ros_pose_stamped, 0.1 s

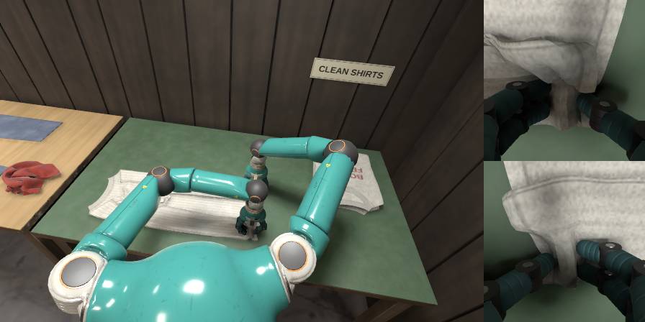R 522 -238 821, 0 0 -100, 23 97 0, 18, tips 0 -17 146, 12 18 147, -12 18 147. L 324 -189 821, 1 1 -100, -24 -97 -1, 22, tips 0 19 145, 12 -19 147, -12 -20 146. Base. Camera -159 -53 1652, 71 -13 -69, -13 -99 5
right_pose: {position: {x: 0.5219, y: -0.2375, z: 0.8206}, orientation: {x: 0.117, y: 0.993, z: 0.000, w: 0.001}}
right_gripper: {position: 0.0182}
right_thumb: {thumb_x: 0.0000, thumb_y: -0.0169, thumb_z: 0.1459}
right_index: {index_x: 0.0115, index_y: 0.0184, index_z: 0.1467}
right_middle: {middle_x: -0.0115, middle_y: 0.0184, middle_z: 0.1465}
left_pose: {position: {x: 0.3236, y: -0.1887, z: 0.8205}, orientation: {x: -0.993, y: 0.120, z: -0.006, w: 0.005}}
left_gripper: {position: 0.0220}
left_thumb: {thumb_x: 0.0000, thumb_y: 0.0194, thumb_z: 0.1454}
left_index: {index_x: 0.0115, index_y: -0.0193, index_z: 0.1468}
left_middle: {middle_x: -0.0115, middle_y: -0.0200, middle_z: 0.1462}
base: {forward: 0.0000, left: 0.0000, turn_left: 0.000}

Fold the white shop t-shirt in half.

right_pose: {position: {x: 0.5222, y: -0.2362, z: 0.8176}, orientation: {x: 0.118, y: 0.993, z: 0.000, w: -0.001}}
right_gripper: {position: 0.0086}
right_thumb: {thumb_x: 0.0000, thumb_y: -0.0109, thumb_z: 0.1459}
right_index: {index_x: 0.0115, index_y: 0.0134, index_z: 0.1467}
right_middle: {middle_x: -0.0115, middle_y: 0.0134, middle_z: 0.1465}
left_pose: {position: {x: 0.3251, y: -0.1854, z: 0.8175}, orientation: {x: -0.993, y: 0.120, z: -0.006, w: 0.007}}
left_gripper: {position: 0.0137}
left_thumb: {thumb_x: 0.0000, thumb_y: 0.0144, thumb_z: 0.1454}
left_index: {index_x: 0.0115, index_y: -0.0143, index_z: 0.1468}
left_middle: {middle_x: -0.0115, middle_y: -0.0160, middle_z: 0.1462}
base: {forward: -0.0001, left: -0.0001, turn_left: 0.000}
